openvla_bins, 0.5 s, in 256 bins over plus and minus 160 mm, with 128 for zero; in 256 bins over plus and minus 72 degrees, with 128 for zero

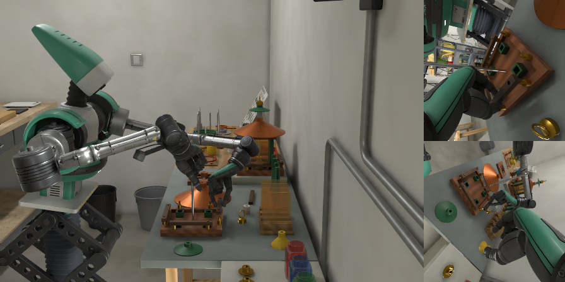R -40 121 1467, 47 85 24, -9 -22 97, 19, tips 15 23 125, 15 71 125, 6 44 74, -10 40 66, -21 39 59. L 26 210 1779, -1 96 -29, 100 0 -4, 4, tips 15 -34 125, 16 -61 125, 7 -45 63, -10 -43 57, -22 -41 51. Base. Camera 700, -1 -97 -23

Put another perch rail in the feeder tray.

128 128 128 128 128 128 52 128 128 128 128 128 128 128 128 128 128 128 128 128 128 128 129 130 128 128 125 130 1 128 128 128 128 128 128 128 129 130 128 129 130 129 129 130 128 128 128
